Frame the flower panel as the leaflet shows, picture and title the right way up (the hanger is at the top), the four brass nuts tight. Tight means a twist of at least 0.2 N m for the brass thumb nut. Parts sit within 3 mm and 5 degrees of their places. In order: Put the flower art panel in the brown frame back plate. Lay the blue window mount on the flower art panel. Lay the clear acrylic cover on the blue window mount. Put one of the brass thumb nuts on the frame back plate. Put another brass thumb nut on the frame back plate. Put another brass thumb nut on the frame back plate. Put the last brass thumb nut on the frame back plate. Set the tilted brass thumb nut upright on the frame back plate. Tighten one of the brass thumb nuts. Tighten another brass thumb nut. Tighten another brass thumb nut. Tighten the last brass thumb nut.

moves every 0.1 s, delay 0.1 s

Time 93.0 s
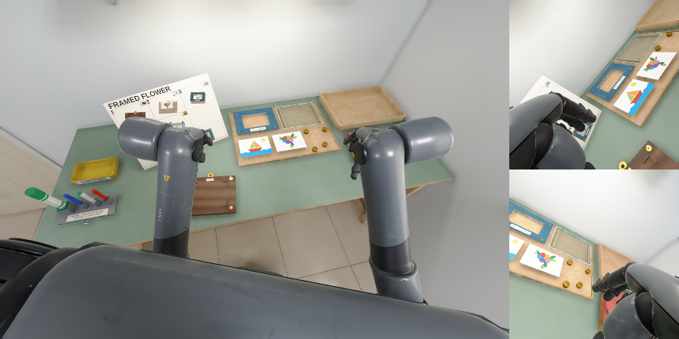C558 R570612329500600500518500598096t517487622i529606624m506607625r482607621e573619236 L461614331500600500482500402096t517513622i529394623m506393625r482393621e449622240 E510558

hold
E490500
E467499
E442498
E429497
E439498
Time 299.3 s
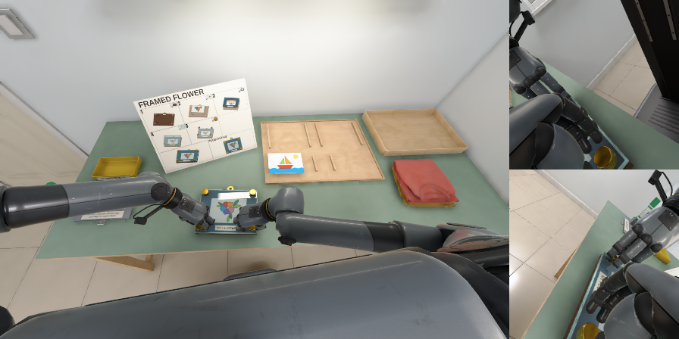C558 R497667297500600501400500500031t517522623i526570624m506569624r487542561e602598269 L454664300500600499402500522030t517476623i526429625m506431624r487459562e379560262 E491557

R501500499499463500500t500502500r500499504e484481544 L500500500501466500500
R500500499499463500500t500503500 L502500499500469499500e491518461
R500500498499463500500 L501500499500470499500
R500499498499464500500t499504500 L499501498501468500500
R500499499500464500500 L499501499501466501500
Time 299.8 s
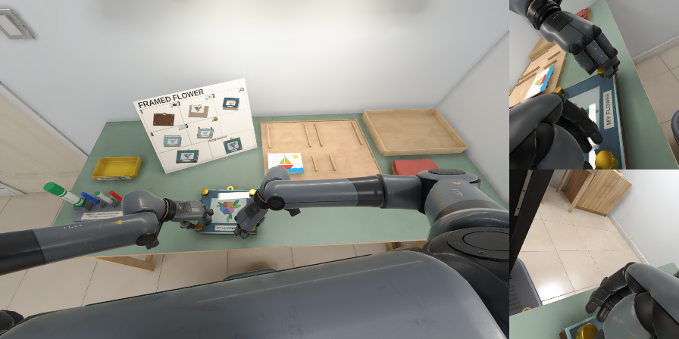C558 R498667296499600501423500436032t518521624i526570624m506570625r487540567e594588292 L454664300500600498409499460030t517477623i526430625m506430624r487460567e374566245 E491557

R500500498500463500500t499505499 L500502500501464501500
R500500498500457499500t498505499 L500502501501458501500
R500500498500450499500t498506498 L499502500501450501500t500499501
R499501498500447499500 L498502500502445501500
R500501498500448499500t498507499 L497502500502446502500t501497500
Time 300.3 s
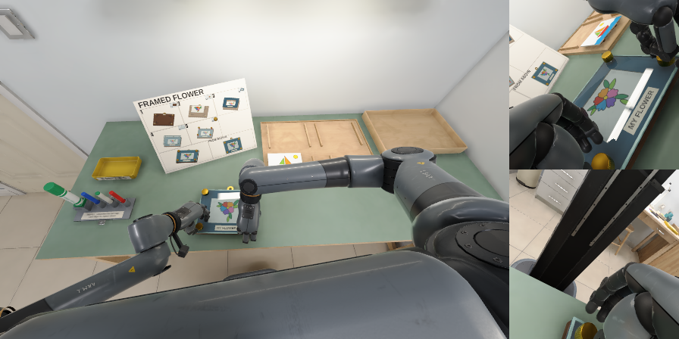C558 R498667296499600501490501401032t517521624i526570624m506570625r487540567e578587304 L454665301501600498462499407032t516479623i526430625m506430624r487460567e383589217 E491557

R501501498499465499500 L498501500501464502500
Lt501497500
Rt500506499 Lt501497500
Rt501506499
R500500498t502504499i500498500m500498500 Li500503500m500502500
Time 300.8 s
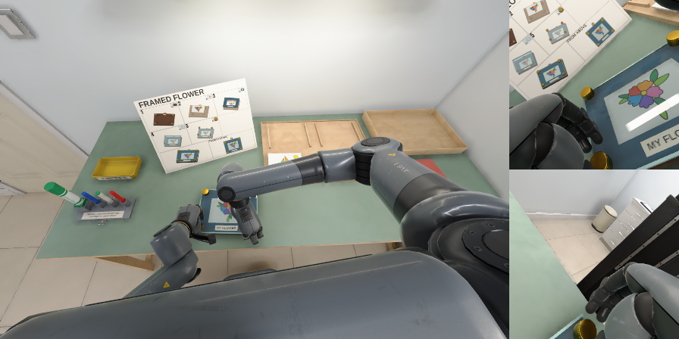C558 R498667296499600500539500408031t515523624i526570624m506570625r487540567e566586308 L453665301501600500514500401031t517478624i526430625m506430624r487460567e400604205 E491557

R500501501500503500500t502502500i499493500m500492500 L499501498500502500500t500497499i499509499m500507500
R500502504500506500500m500494500 L499502496500506500500t500497499i500504500m500506500e490492501
R501502504500512500500t501509499i500499500m500498499r500500499 L499501497500512500500t500490498i500502499m500501499r500500499e483487505
R501501502500520500500t502522495i500494498m500494497r500500497 L499501500500519500500t502478495i500506498m500505497r500500497
R501500500500533500500t503532488i499488495m500488494 L500500501500533500500t503469489i499513495m500511495
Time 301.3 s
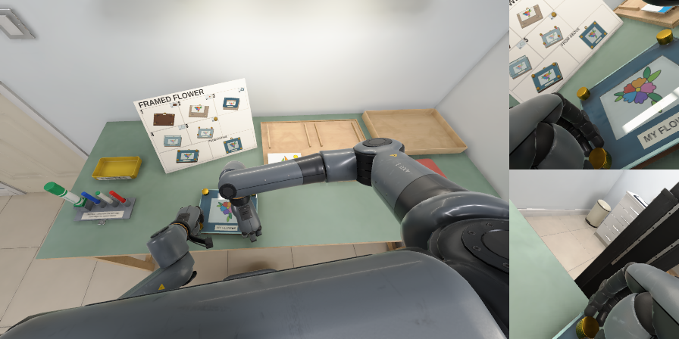C558 R498667298499600500530501404022t517526623i525564625m506564624r487540566e567586308 L452665300500600500504500400022t517474623i525436624m506436624r487460566e396601206 E491557

R501500498499545500500t504532487i499486495m500487494r500500497 L500499502500547499500t503468487i499514495m500512495r500500497
R501500499499548500500i499485495m500487495r500500497e541501481 L500499501500550499500t503471488i499517494m500512495r500500497
R501499499499546500500i499484495m500487495r500500497 L499498501500546499500r500500497
R501499498499542501500t506529488r500500497 L499498502500542499500r500500497e480458551
R500499498500538501500r500500497 L499498502500538499500r500500497e489465547
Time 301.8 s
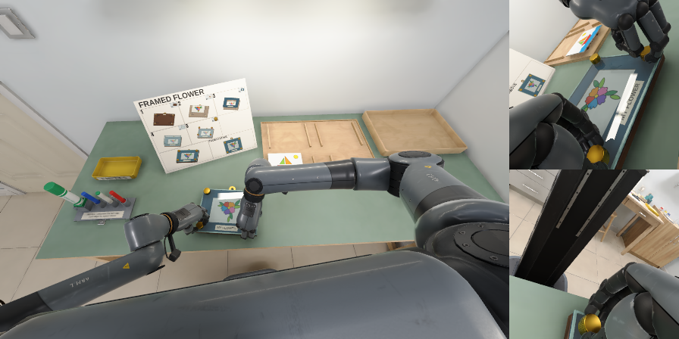C558 R499668298500600500455500411015t515532622i525564624m506562623r487541562e585588299 L453666300500600500432500426015t517468623i525436624m506437623r487460561e377579226 E491557

R500499498500536500500 L500497502500535499500
R500499498500536500500r500501498 L500497502500534499500r500499498
R500499499500539501500 L500498502500534500500e505477545
R500499499500541501500 L501498501500535500500
R500499499500545500500t506529488r500501499e516526443 L502498499499542500500r500499499
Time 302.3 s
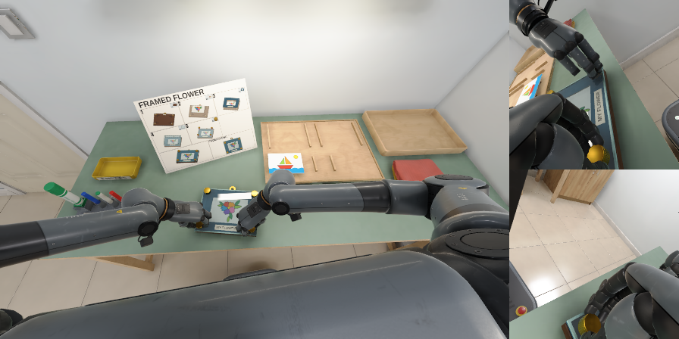C558 R498668297500600500408500461015t516532623i525564624m506562623r487541558e600590285 L453666300500600500401500485015t517468623i525436624m506437623r487459558e375563251 E491557

R499498500500550500500 L503497499499550500500
R498498501501554501500 L503497498499555499500
R499499501501555501500 L503498497499556499500
R500499502501555500500 L503498497499556500500e527509537
R500499502500555499500 L503498498499556500500
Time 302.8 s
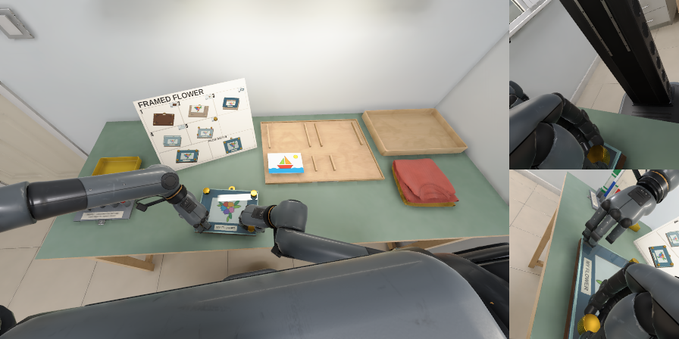C558 R498668297499600499413499550014t517531623i525564624m506560623r487542557e598607246 L452666300500600501428499569015t517468623i525436624m506438623r487458557e384567269 E491557

R500499502501539499500 L502498499499540500500
R499500501501517500500 L501499499499517500500
R499500501
hold
hold
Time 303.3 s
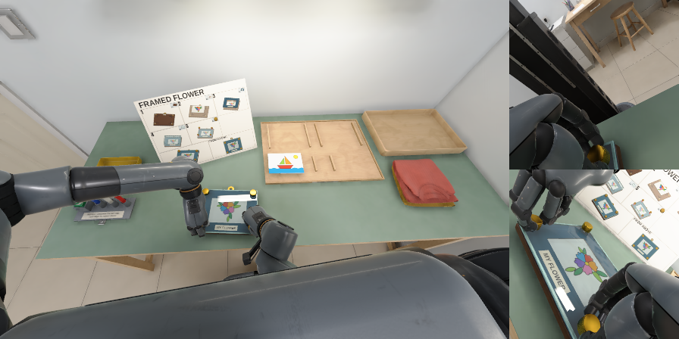C558 R498668297499600500453500588014t517531623i525564624m506560623r487542557e581614221 L453666300500600500476500597015t517468623i525436624m506438623r487458557e392569279 E491557

R499499500500499500500t504527490i499486495m500491496 L500498500500499500500t504474490i499515495m500511495r500499499
R499499500500495500500t502513496i499493498m500496498 L500498501500495500500t502488496i499507498m500505498
R499498499501488500500t500499500i500501500m500499500 L500498501500487500500t500501500i500499500m500499500r500501500
R499498499501479500500t500499500m500501500 L500497501500478500500r500501501e489495490
R499497499500464500500t500498500i500501500m500501500 L500496501500464500500t500501500i500499500m500499500
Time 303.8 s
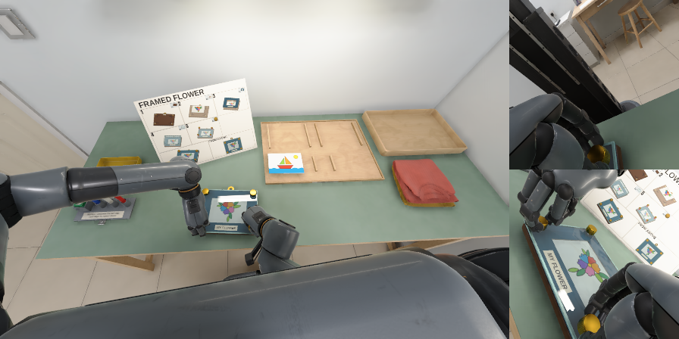C558 R498668296499600500445499584016t517530623i525565625m506561623r487542557e585613224 L453666300500600500467500594017t517469623i525435624m506437623r486457556e391569277 E491557

R499497499500451500500t500499500i500501500m500502500 L500497501500452500500t500501500i500499500m500498500
R499498498500446500500t500497500i500503500m500503500 L499499501500447500500t500504500i500497500m500496500e476489466
R500499498500446500500t500494500i500505500m500507500r500499504 L499500501500446500500m500497500
R501499499499451500500t500495500i500503500m500507500r500498506 L498501500500450500500t500504500m500498500r500501503
R501499500499456500500t500498500r500498507 L498501499501456500500t500503500m500498501r500501505
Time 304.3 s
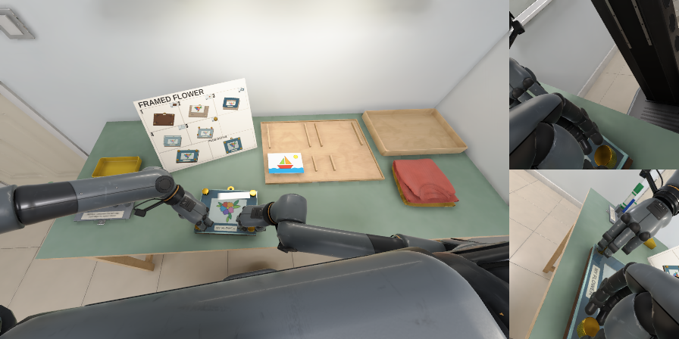C558 R498667296500600501401499513025t517526623i526569625m506566624r487542558e603600263 L453664300499600500407499537025t517473623i526431625m506433623r487458557e380564262 E491557

R501500500499459500500m500501501r500499505e486474554 L499500499501460499500m500498501r500501505
R501500500499462500500r500500504 L501499498501465499500m500498501r500501506
R500499499499464500500 L501499498501469499500t500501501e494519459
R500499500500465500500 L501501498501469499500r500500503
R500500500500464499500 L500502497500466500500
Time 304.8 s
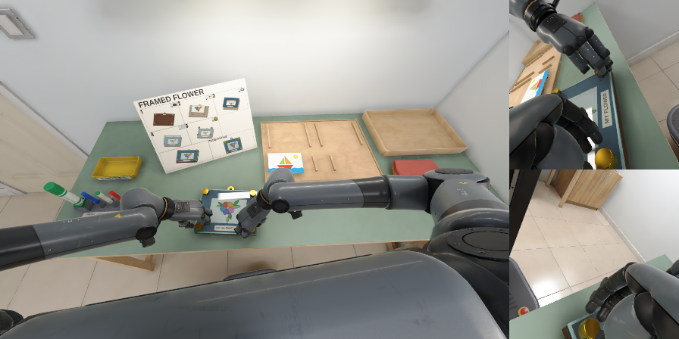C558 R498666297499600501418500443030t517523623i526570625m506570625r487540566e597587291 L453664300500600499406500466029t517476623i526430625m506430624r487460565e374565246 E491557

R499500500500462499500 L501501498500464500500r500500501
R500500500500459499500 L501501499501460501500
R500500500500453499500 L501502499501453502500
R499501500500448499500 L499502499501447502500
R499502500500445499500 L498502499501444502500
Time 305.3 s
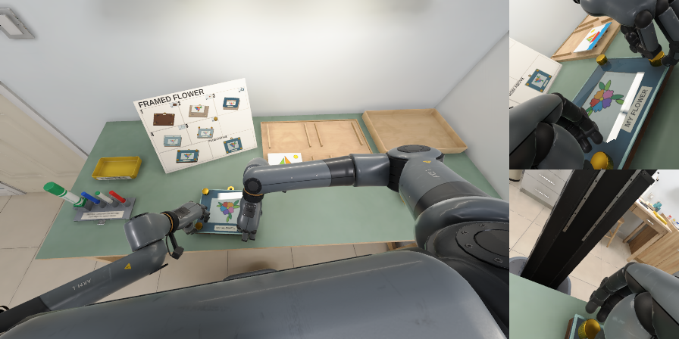C558 R499666297499600501479501402030t517523623i526570625m506570625r487540567e580585304 L454664300501600499453499411030t517477624i526430625m506430624r487460567e382588217 E491557

R500501500500455499500 L498502499501454502500
R500500500500477499500 L499501499501476502500
L500501500
hold
hold
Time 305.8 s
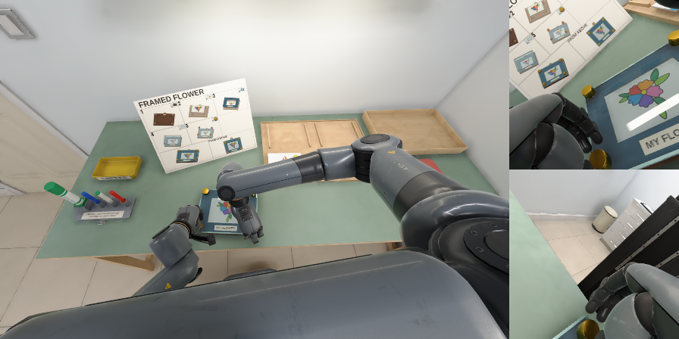C558 R498667297499600500539500408030t517523623i526570625m506570625r487540567e565584310 L452665300500600500515500401030t517477624i526430625m506430624r487460567e403605202 E491557

hold
R500500500
L500501500
hold
hold
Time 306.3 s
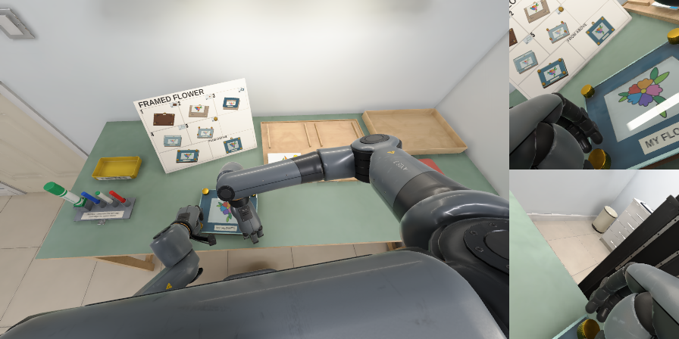C558 R498667297500600500539500408030t517523623i526570625m506570625r487540567e565584310 L452665300500600500515500401030t517477624i526430625m506430624r487460567e404605202 E491557

hold
R499501500500503500500t500504500i499495500m500495500 L500500500500503499500t500494500i500505500m500505500
R497501500500507500500t500510500i499489500m500489500 L499501500500507499500t500488500i499510500m500510500
R498501501500512500500t500503500i500498500m500499500 L498501501500512500500t500494499i500502500m500502500
R500501500500520500500t501510497i500497498m500498498r500500498 L498500501500520500500t501486496i500504499m500503498r500500498
R501501500500534500500t502521492i500493496m500494495r500500497e529501491 L499500502500535500500t503476490i499508496m500507495r500500497e457468526
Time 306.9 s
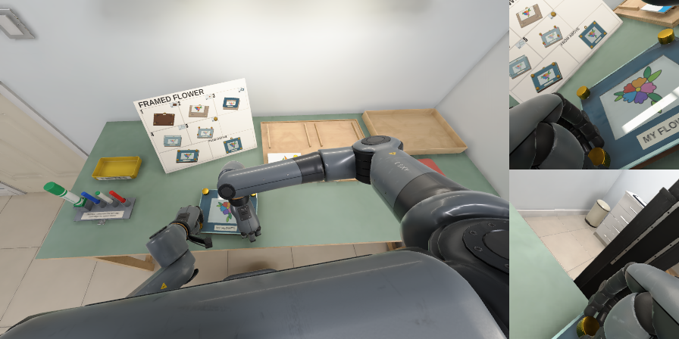C558 R498667297500600500529500404020t517527624i525564625m506563625r487540567e566585309 L452666300500600500504500400019t517472625i525436625m506437625r487460567e400603203 E491557

R501500500499546501500t504530488i499488495m500488494 L500499503500547499500t503470487i499513495m500512494
R502500499499549501500t504527489i499488496r500500497 L500498503500549499500r500500497
R502499499499547500500t504527489i499486495m500488495r500500497 L500497502500547499500t503471488i499514496m500514495r500500497
R502498499500543500500i499486496 L500497502500543499500e476453557
R502498499500539501500r500500497 L499497503500538499500r500500497
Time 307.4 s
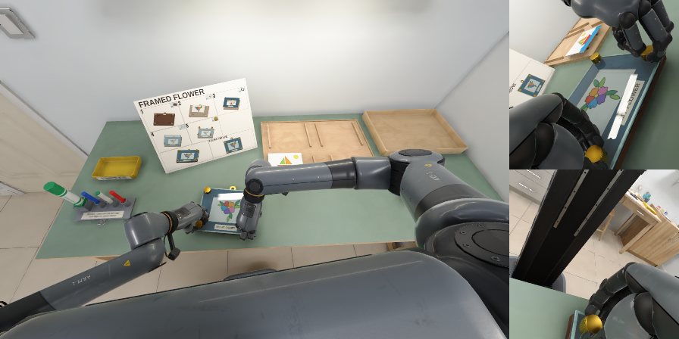C558 R498668297500600500453500412015t516532622i525563623m506563623r487540562e586587300 L453666300500600500431500427014t517468623i525437624m506436623r487460562e378581225 E491557

R501499499500537500500t505527489 L499497503500535499500
R501499499500536500500 L499498503500534500500e500468551
R501499499500537500500m500487495r500501498 L500498502500534501500i499514495m500514494r500499498
R502499499500537500500 L501498501500535501500
R501499499501542500500 L502498500499541500500
